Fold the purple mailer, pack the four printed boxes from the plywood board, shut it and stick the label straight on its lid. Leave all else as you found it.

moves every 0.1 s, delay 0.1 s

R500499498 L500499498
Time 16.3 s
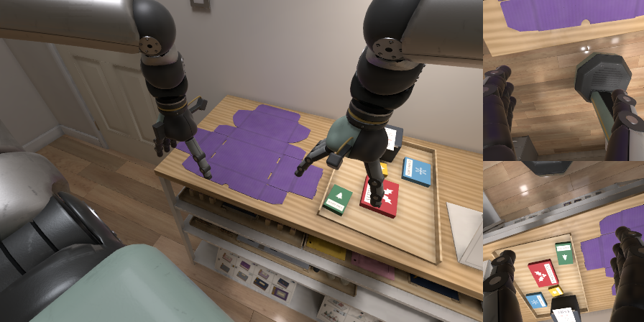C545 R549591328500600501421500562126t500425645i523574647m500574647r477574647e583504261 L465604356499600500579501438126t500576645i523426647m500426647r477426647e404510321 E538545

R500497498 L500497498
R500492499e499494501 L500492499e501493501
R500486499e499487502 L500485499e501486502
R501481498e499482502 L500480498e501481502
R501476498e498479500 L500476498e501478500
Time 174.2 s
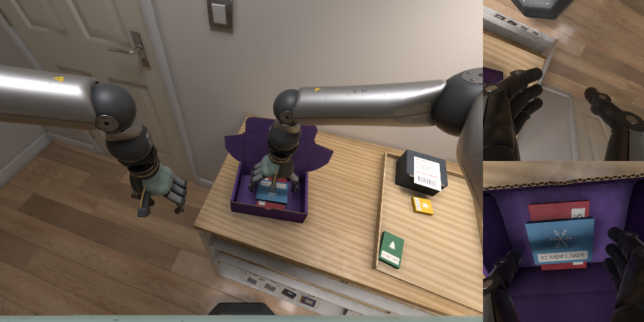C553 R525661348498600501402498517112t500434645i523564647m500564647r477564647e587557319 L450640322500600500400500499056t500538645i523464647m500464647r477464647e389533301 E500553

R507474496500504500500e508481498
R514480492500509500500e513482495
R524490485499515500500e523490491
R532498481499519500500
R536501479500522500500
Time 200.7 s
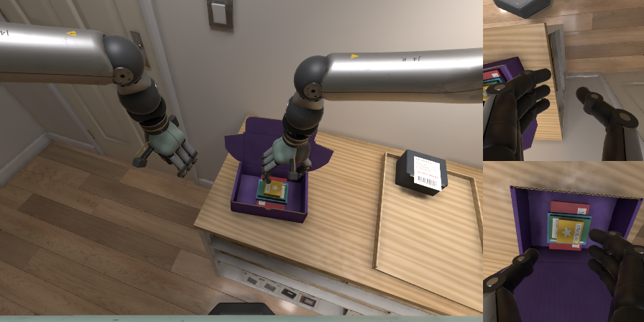C553 R532638346495600503400495498065t500458645i523541647m500540646r477541647e598542314 L457629348508600504414505550034t500526645i523475647m500475646r477474646e396527305 E500553

R526464506502478502500e519470482 L510485536503523497500t500498500i500502500m500502500r500502500
R525463509502478502500e518477482 L510484537504523497500t500496499i500503500m500503499r500503499
R523466512503478502500e515482484 L509485537504522497500t500507503i500497502m500498501r500498501
R520467516503478502500 L509485537503522497500m500498501
R517469518503478502500 L510485537503523497500
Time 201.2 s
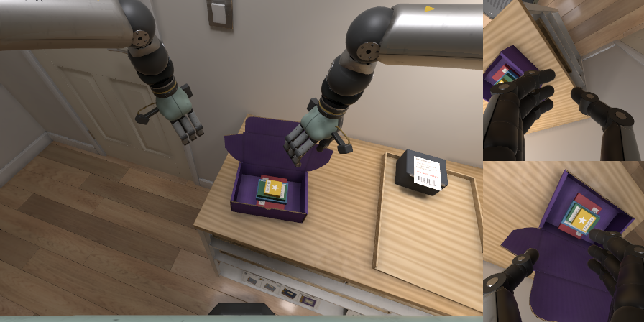C553 R545618351489599505410493456065t500458645i523541647m500540646r477541647e610528304 L462621370516599504444506583021t500519643i523480646m500480646r477480646e408524310 E500553

R513472521503478502500 L509486537503523497500
R509475525503477502500 L509486537503523497500i500499500
R505478528503478502500 L508486537503522497500e550513515
R501482531503479502500 L508486536503521497500e557523515
R498485533503479502500 L507488528503518498500
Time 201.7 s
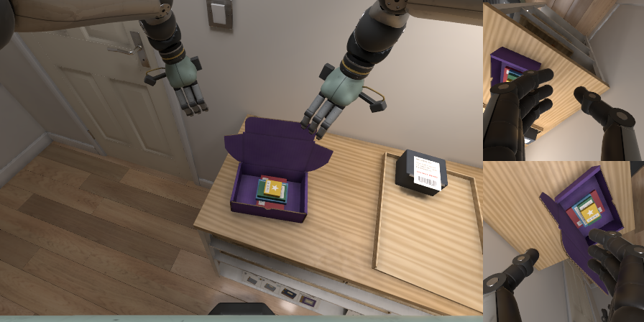C553 R552604364483598504437493423065t500458645i523541647m500540646r477541647e609521302 L467613391522597499484504599027t500523645i523478647m500478647r477478646e429525317 E500553

R496488535503478502500 L505492514503510499500
R493490537503478502500 L500496503
R490491539503478502500 L497498498
R489494540504479502500
R490498539504480502500
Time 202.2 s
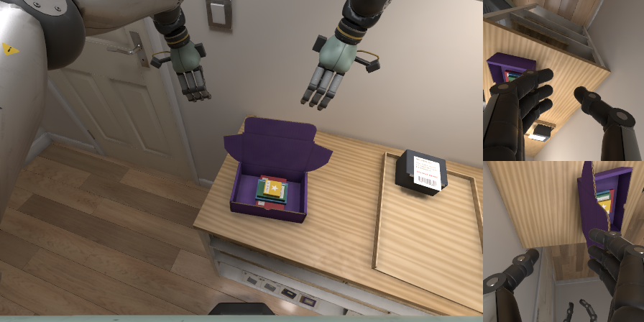C553 R549598384478598500474494404065t500458645i523541647m500540646r477541647e589519311 L469610399524597498501501600027t500523645i523478647m500478647r477478646e442530319 E500553

R492498534503482502500
R494496519503489501500
hold
L500498496500500500500
L501499496
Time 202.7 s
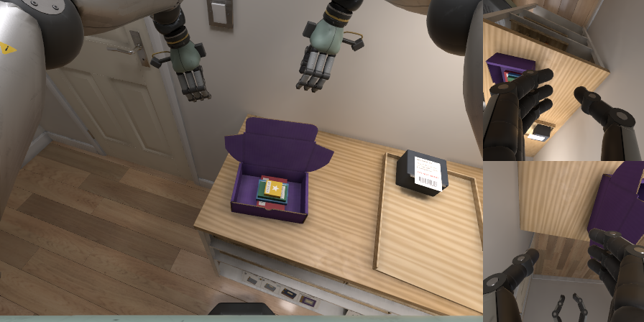C553 R546597398476597498499498400065t500458645i523541647m500540646r477541647e566525318 L469610398524597498501501600027t500523645i523478647m500478647r477478646e443530319 E500553

hold
R500500498500500500500
R499500498
L499500497
L499499496
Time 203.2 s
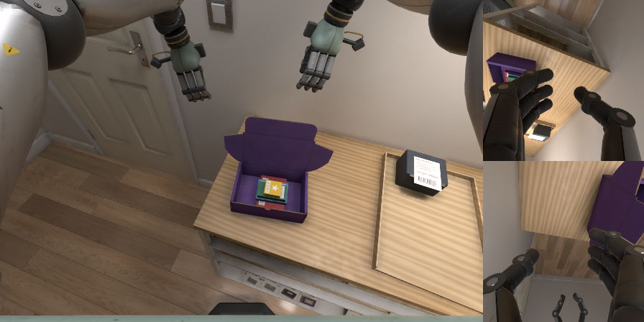C553 R546597398476597499499498400065t500458645i523541647m500540646r477541647e565525318 L469610399524597498501502600027t500523645i523478647m500478647r477478646e443530319 E500553

hold
hold
hold
B499501499
B490503492
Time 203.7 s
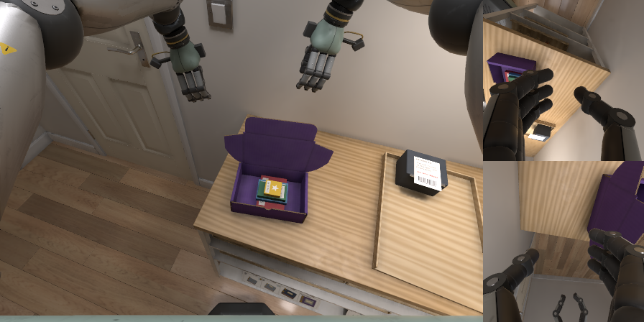C553 R546597398476597499499498400065t500458645i523541647m500540646r477541647e565525318 L469610399524597498501502600027t500523645i523478647m500478647r477478646e442530319 E500553

B475507480
B461511469
B453514462
B451514461
L498501496 B456513465
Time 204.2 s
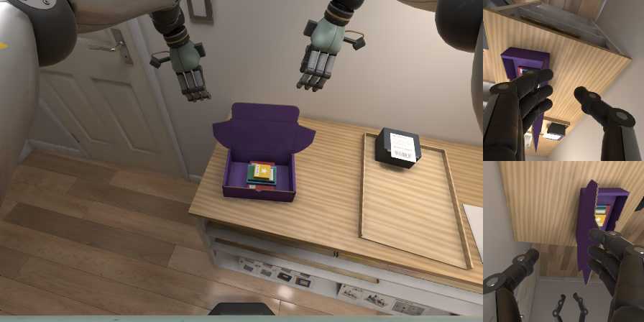C553 R546596398476597499499499400065t500458645i523541647m500540646r477541647e565523321 L469609398524597498501501600027t500523645i523478647m500478647r477478646e440529320 E500553

B468509474
B484505486
L499505506
hold
hold
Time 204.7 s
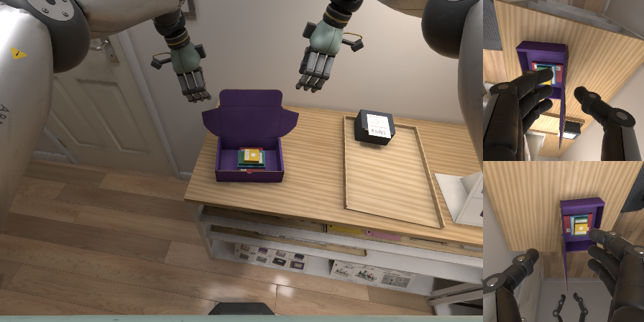C553 R546597399476597499499498400065t500458645i523541647m500540646r477541647e565526319 L469611399524597498501502600027t500523645i523478647m500478647r477478646e444531320 E500553

hold
hold
hold
hold
hold
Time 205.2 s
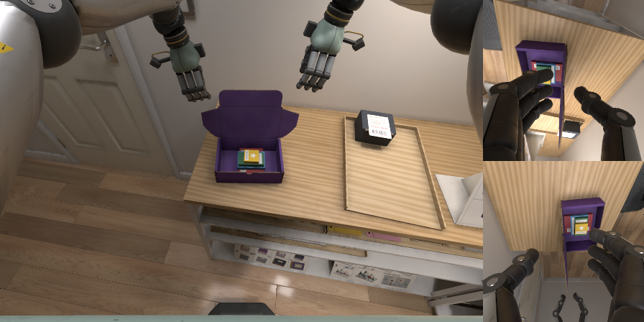C553 R546596398476597499499499400065t500458645i523541647m500540646r477541647e566524319 L469610399524597499501501600027t500523645i523478647m500478647r477478646e442530320 E500553

hold
R500502497 L500500498
R500514496t500504500i500496500m500496500r500496499 L500506497
R500529496500500500500t500507500i500493500m500493500r500493499 L500513497500500500500
R500538498499500500500t500510500i500490500m500489501r500490500 L501518498499500500500
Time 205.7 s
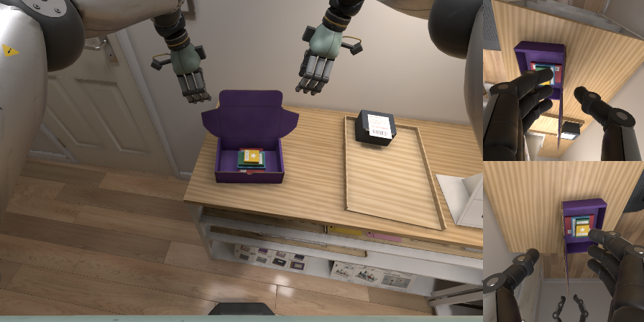C553 R546601398476597499499498400062t500459645i523539647m500539646r477539647e566526319 L469612399524597498501502600027t500523645i523478647m500478647r477478646e442531320 E500553

R500539499t500512500i500488500m500488500r500489500 L501518500
R500538499t500512500i500488500m500488500r500488500 L500519500
R501534497500500500500t500504500i500498500m500498500r500498500 L500516499500500500500
R500520497t500515496i500493498m500493498r500492498 L500509497
Rt500502500i500498500m500498500r500498500
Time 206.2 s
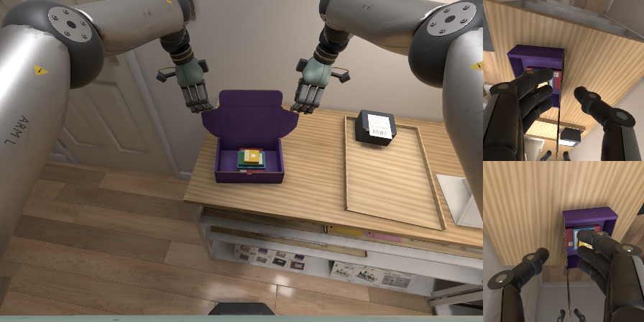C553 R546622398476597497499497400037t500471645i523527647m500526647r477527647e568537321 L470622399524597497501503600027t500523645i523478647m500478647r477478646e444538321 E500553

Rt500502500i500499500m500499500r500499500
R500499496t500511497i500494499m500494499r500494499
Rt500500501i500500501m500500501r500500501 L499500497
R500501497t500501501i500497501m500497501r500497501 L500501497t500498500i500502500m500502500r500501500
R498506497t500501502i500497501m500497501r500497501 L501506496t500495500i500506500m500505500r500504500
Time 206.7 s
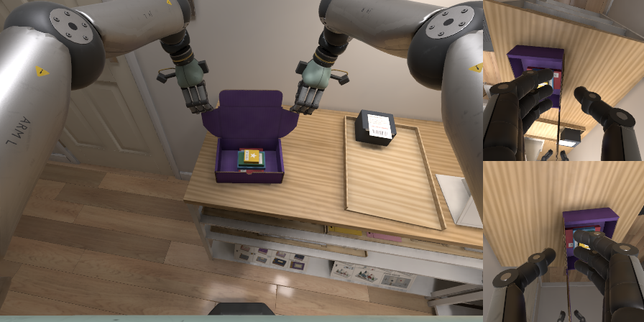C553 R546622399476597497499497400024t500480644i523522646m500522646r477522646e568538321 L470622399524597497501503600027t500523645i523478647m500478647r477478646e444538321 E500553

R496512496t500503501i500495500m500495500r500495500 L503512496501501500500
R494514496501499500500t500505500i500494500m500494500r500494500 L504514496501502499500t500495500i500506500m500505500r500504500
R495514496t500505500i500495500m500495500r500495500 L503514495501502499500t500495500i500506500m500505500r500504500
R496514495501499500500t500505500i500495500m500495500r500495500 L503514495501502500500t500495500i500506500m500505500r500504500
R496513495t500505500i500494500m500494500r500495500 L503513495501502500500t500495500i500506500m500505500r500504500
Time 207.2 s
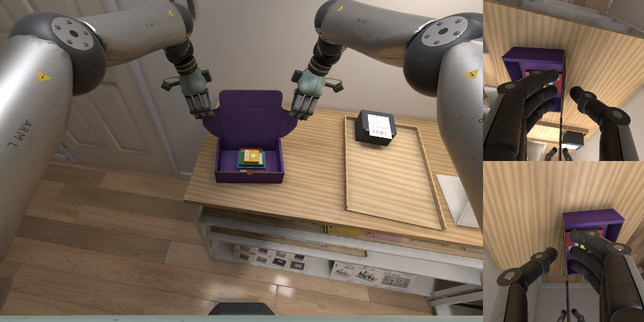C553 R544628398476597498500498400016t500482645i523517647m500516647r477517647e569541322 L471629399524597497503502600016t500518645i523485647m500484647r477483646e443541321 E500553

R498507496501500500500t500505500i500494500m500495500r500495500 L502507496t500495500i500506500m500505500r500504500
R499502497t500505500i500494500m500494500r500495500 L500502497t500495500i500506500m500505500r500504500
Rt500505500i500494500m500494500r500494500 Lt500495500i500506500m500505500r500504500
Rt500505500i500494500m500494500r500494500 Lt500495500i500502499m500506500r500504500
Rt500503500r500494500 Lt500501500r500505500
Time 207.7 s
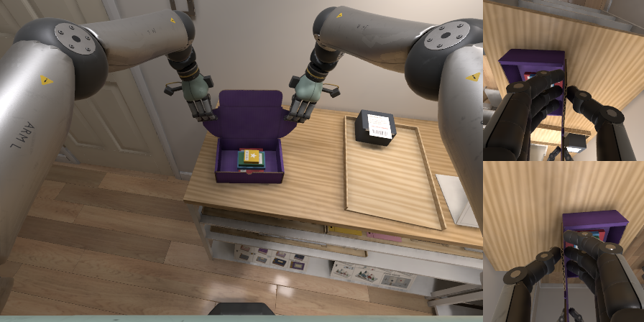C553 R543632398476597499501499400001t500489645i523508647m500508647r477509647e570543322 L472633398524597498505501600002t500511645i523493648m500492647r477489646e443543322 E500553

Rt500506497i500497498m500497498r500498498 Lt500501500r500505500
Rt500512494i500495497m500494497r500495497 Lm500501499r500505500
R500500496500501500500t500518490i500492495m500492495r500493495 L499500497500499500500t500495498i500502499m500503498r500500499
R500500492502507500500i500492496r500493497 L500500493502492500500t500488495i500505498m500506497r500502498
R499500488504514500500i500491496m500491496r500492497 L500500489504485499500t500482492i500508497m500509497r500505497
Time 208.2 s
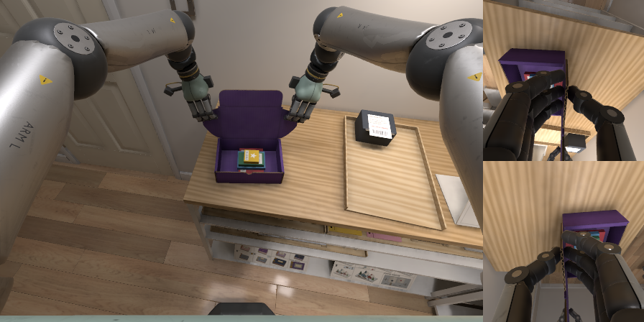C553 R543632397476597499499499400000t500491645i523507646m500507646r477507646e570543322 L472633398524597498503501600000t500512645i523493646m500494647r477493646e443543321 E500553

R498500486505518501500t500516492 L501499487504482499500t500482492i500508497m500509497r500507497
R498500487505518501500m500490496 L501499487504482499500t500484492m500510496r500508497
R498500488504518501500 L502499488505482499500
R497500489504518501500 L502499489504482499500r500509496
R496500490503518501500 L503499489503482498500
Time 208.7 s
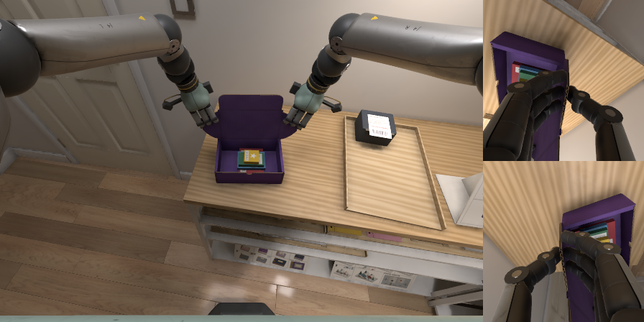C553 R542633392477596516466507406000t500491644i523505646m500507646r477508647e592542316 L473633392523596515470493595000t500510645i523495646m500494647r477493646e422540319 E500553

R496500491502518501500i500493497r500490496 L504499490503482498500
R496500492502518502500 L504499491502482498500
R495500493501518502500 L505499493501482498500
R495500493500518502500 L506500493500482498500
R495501493501518502500 L506500493500481497500
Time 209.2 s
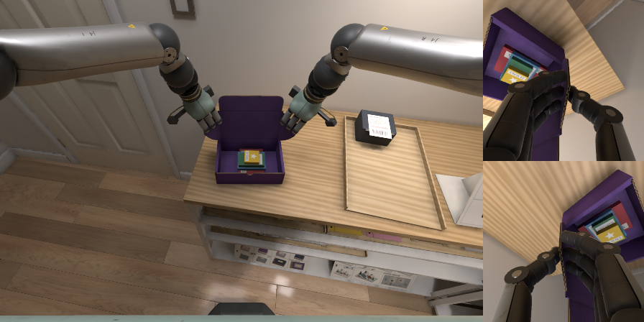C553 R541633388481595526436509424000t500491645i523506646m500506646r477507646e600545313 L474633389519595526439490579000t500510645i523496646m500495647r477493646e414542316 E500553

R494500494501518502500 L505500493501481497500
R493501494501518502500 L506500493501482498500
R493501494501518502500 L507501494501482497500e507503503
R493501495501518502500 L507501494501482497500
R493501495501518502500 L507501494501482497500
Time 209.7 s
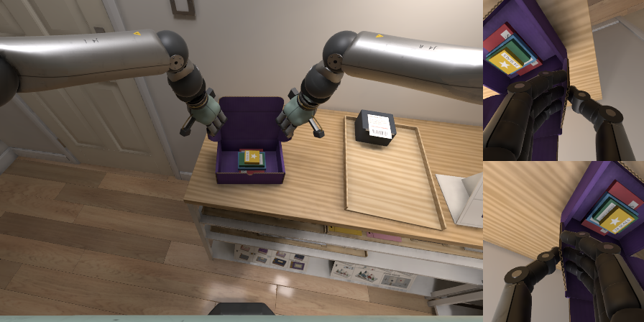C553 R538633386488593534414507450000t500491645i523506646m500506646r477507646e601547313 L476634386513593533415493553000t500510645i523496646m500495647r477493646e413544317 E500553

R493501495502518502500 L507501495501482497500
R493501495502518503500 L507501495501482497500
R493502495502518503500 L508500495502482497500
R493502496502518503500 L508501495502482497500
R493502496503517503500 L508501495503482497500
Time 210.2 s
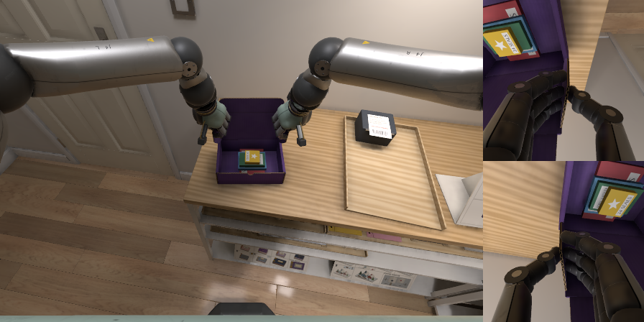C553 R535634384495592540402503483000t500491645i523506646m500506646r477507646e598550314 L479634384505592540402497520000t500510645i523496646m500495647r477493646e416546318 E500553

R493503495504516503500i500494498r500491496e490502505 L507502494504483497500
R494505493506514502500 L506504492506485497500e509505503
R495508490510511501500 L505506489509489497500
R496510487514507501500 L504509487513492497500
R497513485516504501500 L503512485516495498500
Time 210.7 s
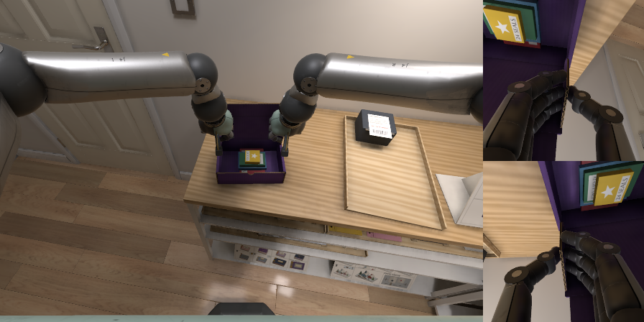C553 R532635381502585552400498509000t500491645i523506646m500506646r477507646e596551316 L482636381498586552400502493000t500510645i523496646m500495647r477494646e419549319 E500553

R498515485518503501500 L501514484518497499500
R499517486518501500500 L501517485518499499500
R498518487518500500500 L501518486518500499500
R498519487519499499500e500511499 L500519487519500500500e507517501
R499518487518498498500e489496506 L500519487518501501500e512510503
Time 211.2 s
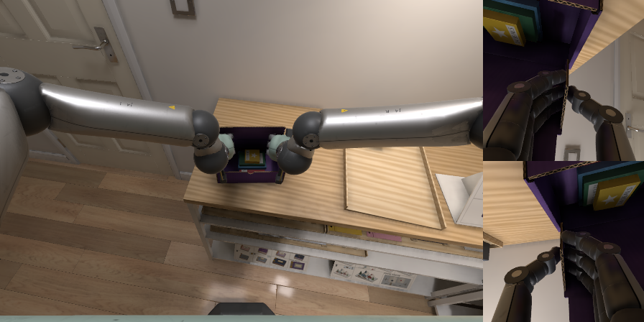C553 R532643374503563577401492511000t500491645i523507647m500506646r477506646e600561314 L483643374498564577401508491000t500510645i523495646m500495647r477494646e417558319 E500553

R500519488518497497500e469483515 L499519488518502503500e522505505
R501517490517497496500e452480520 L498518490517503503500m500509496r500506497e530500506
R502509495510498496500i500491496m500491496r500494497 L497511494510502502500e523497506
R501502499504499498500 Le511498502
L500501499500500501500
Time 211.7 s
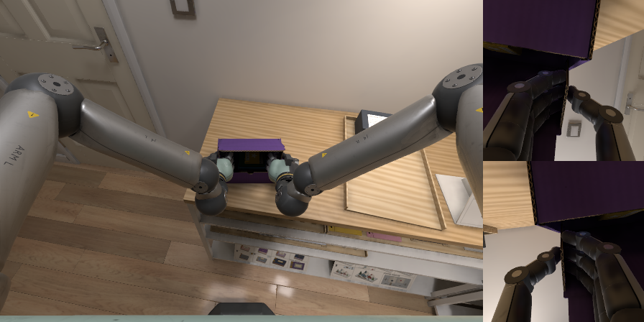C553 R532650369503541591400494506000t500491645i523507647m500506646r477506646e586556319 L482650370499541591400506496000t500510645i523495646m500495647r477493646e427561320 E500553

hold
hold
Rt500520489i500491496m500489495r500490496
Rt500529481i500485493m500484492r500485493e504502499
Rt500532478i500483491m500482491r500483491e509504498
Re511505498
